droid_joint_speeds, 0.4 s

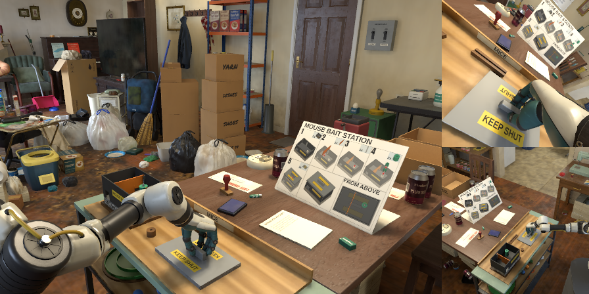R joints -4 51 92 29 -54 38, 433 -552 38, 0 0 -100, 88 -47 0, 10, tips 15 32 125, 21 57 126, 4 58 125, -13 57 122, -28 54 109. Torso joints 329. Base. Camera -301 -876 600, 89 32 -32, 34 -94 1

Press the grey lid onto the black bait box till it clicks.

[-0.07, 0.25, 0.26, 0.12, -0.15, 0.21, 1.00, 0.000, 0.000, 0.000, -0.002, -0.003, -0.001, 0.000, -0.003, -0.001, 0.000, 0.003, -0.001, 0.000, 0.000, 0.000, 0.000, 0.000, 0.000, 0.000]
